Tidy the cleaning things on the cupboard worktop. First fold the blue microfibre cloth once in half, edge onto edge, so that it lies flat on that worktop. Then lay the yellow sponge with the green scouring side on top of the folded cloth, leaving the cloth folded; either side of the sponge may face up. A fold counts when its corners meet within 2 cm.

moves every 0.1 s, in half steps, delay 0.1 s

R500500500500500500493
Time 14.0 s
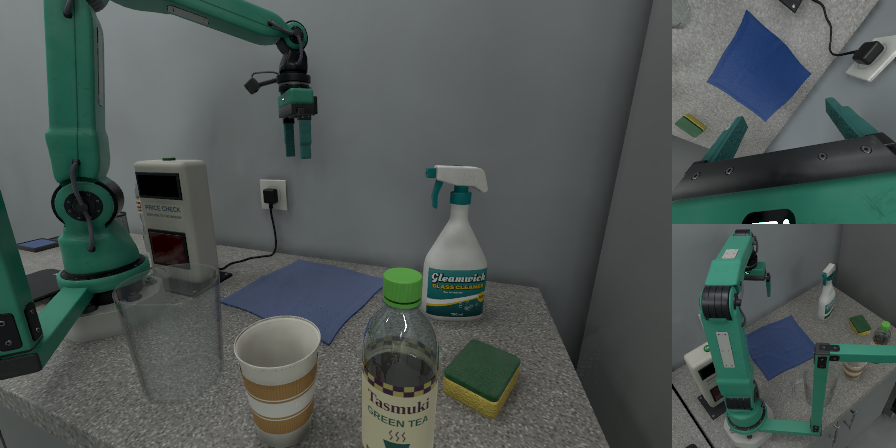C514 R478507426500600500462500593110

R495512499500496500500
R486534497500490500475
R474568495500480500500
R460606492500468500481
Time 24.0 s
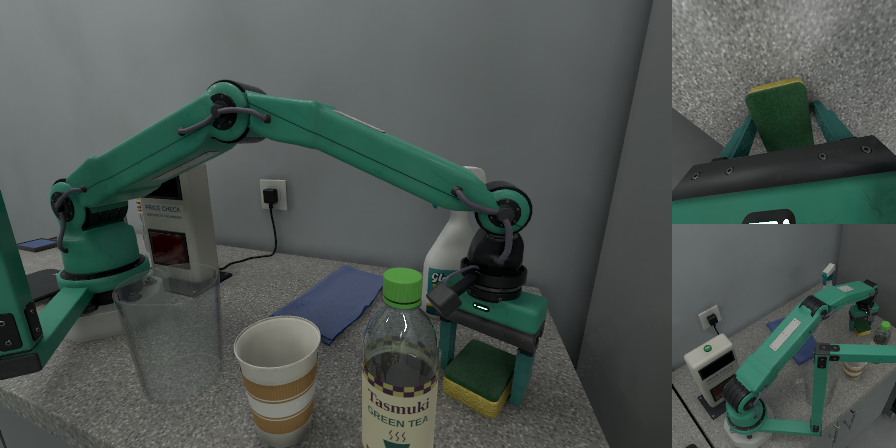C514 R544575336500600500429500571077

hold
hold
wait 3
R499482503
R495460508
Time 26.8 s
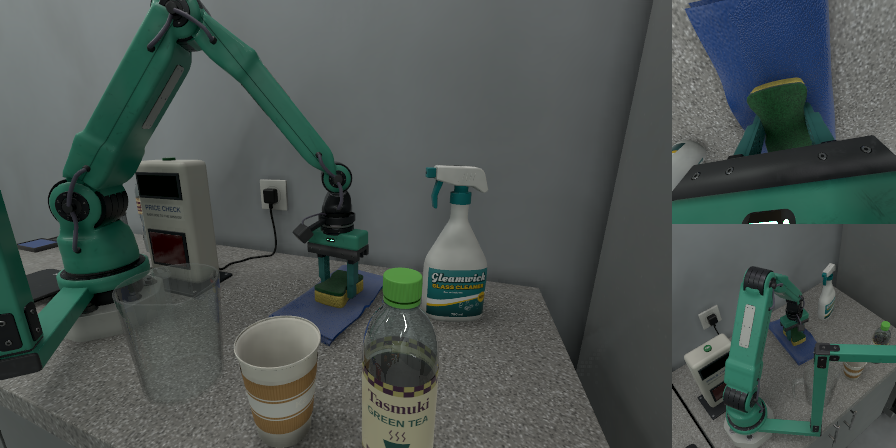C514 R499573394500600500415500553050

hold
hold
hold
hold
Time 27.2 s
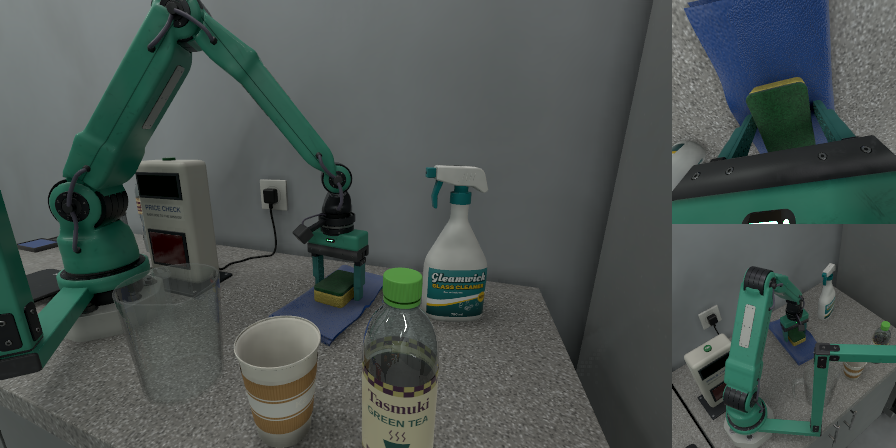C514 R499573394500600500415500553079

hold
R500488500
R500472500
R497444499
R495412499500500500504
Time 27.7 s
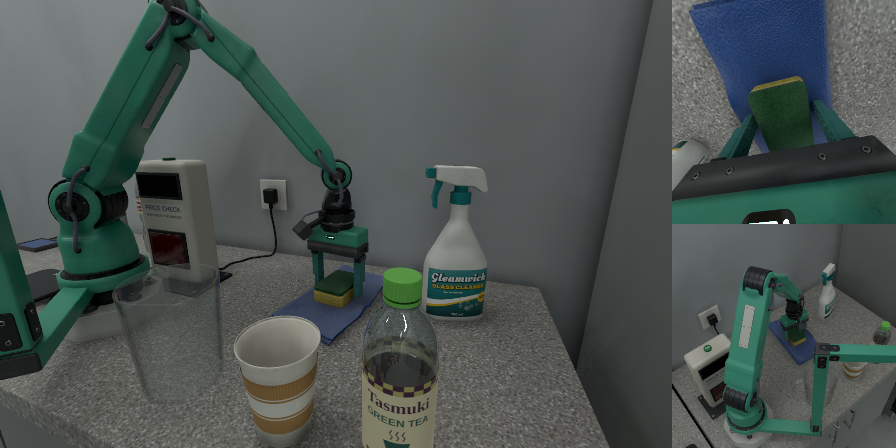C514 R499571394500600500415500553079

R485388498
R473378498500500500506
R467392496
R468416498
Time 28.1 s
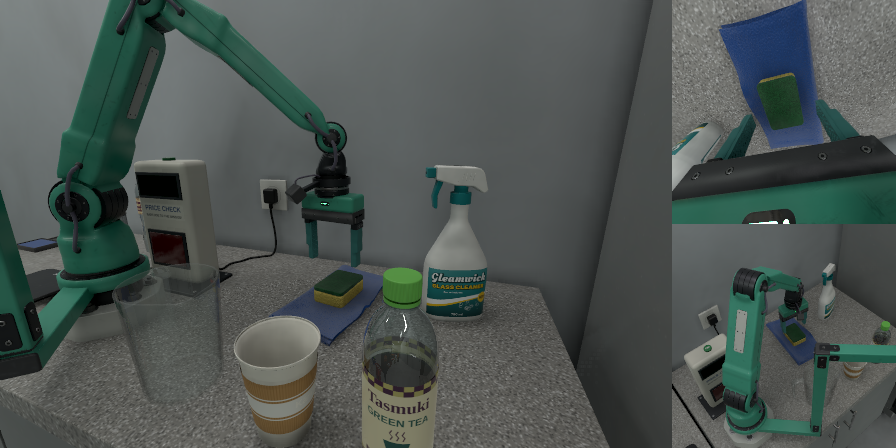C514 R497556394500600500415500553085

R478448499
R488472500
hold
hold
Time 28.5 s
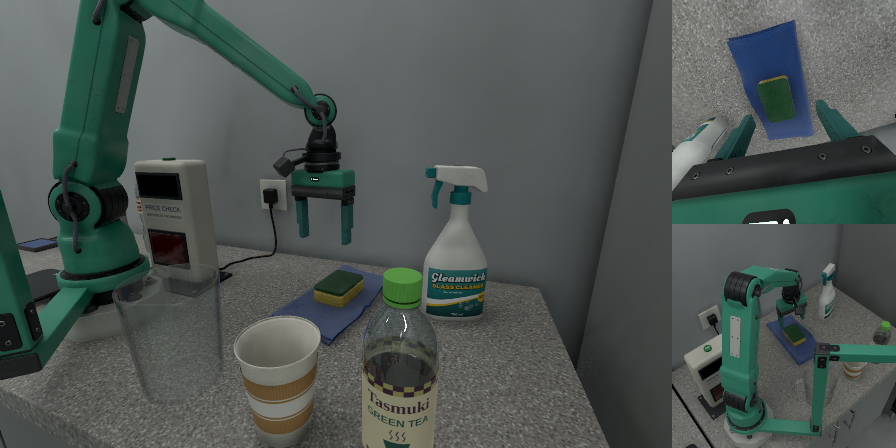C514 R493544394500600500415500553085

hold
hold
hold
hold
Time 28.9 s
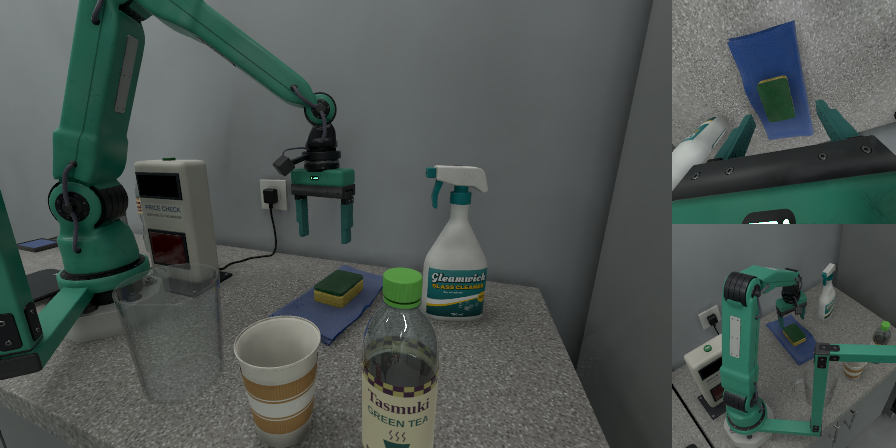C514 R493544394500600500415500553085

hold
hold
hold
hold
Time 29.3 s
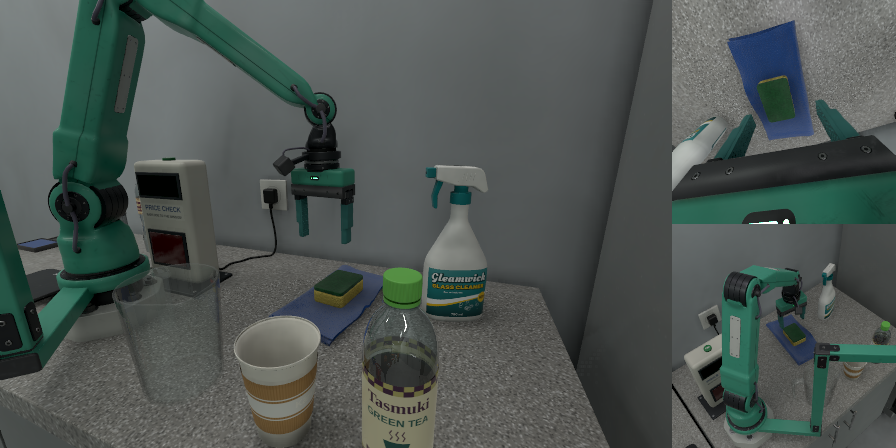C514 R493544394500600500415500553085

done
